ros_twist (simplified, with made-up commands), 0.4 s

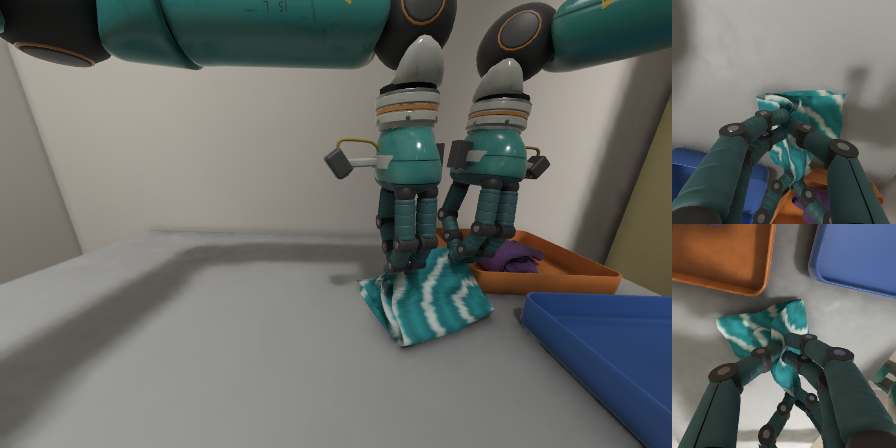R 486 -129 88, -8 12 -99, -96 -28 4, 0, tips 0 -11 145, 12 7 146, -12 4 147. L 445 -40 86, 0 -3 -100, 96 28 -1, 0, tips 0 11 146, 12 -3 146, -12 -2 147. Base. Head 6 17. Camera 195 10 208, 95 10 -29, 10 -99 0

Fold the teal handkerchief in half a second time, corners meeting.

right_twist: {linear: {x: 0.040, y: 0.011, z: -0.016}, angular: {x: 0.00, y: 0.00, z: 0.00}}
right_gripper: {position: 0.000}
right_thumb: {thumb_x: 0.000, thumb_y: 0.000, thumb_z: 0.000}
right_index: {index_x: 0.000, index_y: 0.000, index_z: 0.000}
right_middle: {middle_x: 0.000, middle_y: 0.000, middle_z: 0.000}
left_twist: {linear: {x: 0.041, y: 0.013, z: -0.017}, angular: {x: 0.00, y: 0.00, z: 0.00}}
left_gripper: {position: 0.000}
left_thumb: {thumb_x: 0.000, thumb_y: 0.000, thumb_z: 0.000}
left_index: {index_x: 0.000, index_y: 0.000, index_z: 0.000}
left_middle: {middle_x: 0.000, middle_y: 0.000, middle_z: 0.000}
cmd_vel: {linear: {x: 0.000, y: 0.000}, angular: {z: 0.000}}
head: {pan: 0.00, tilt: 0.00}
